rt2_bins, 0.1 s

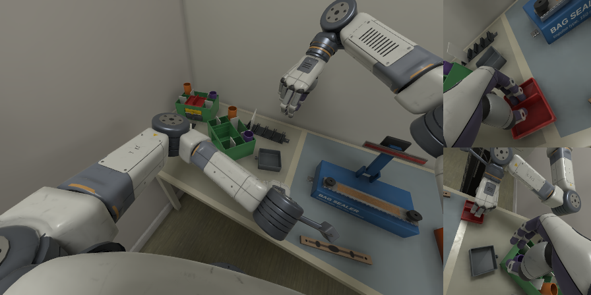R 567 -95 253, 0 0 -100, -81 58 0, 26, tips 15 26 124, 24 67 125, 6 68 125, -10 40 66, -22 39 60. L 352 -96 36, 0 0 -100, -98 21 0, 11, tips 15 -33 124, 24 -58 126, 6 -59 125, -10 -40 66, -22 -39 59. Base. Head 14 49. Camera 126 19 537, 64 16 -75, 24 -97 0

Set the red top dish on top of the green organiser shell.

0 128 128 128 128 128 128 186 128 128 128 128 128 128 128 128 128 128 128 128 128 128 128 128 128 128 128 128 128 249 128 127 128 128 129 128 128 129 128 128 128 128 128 128 128 128 128 128 128 128
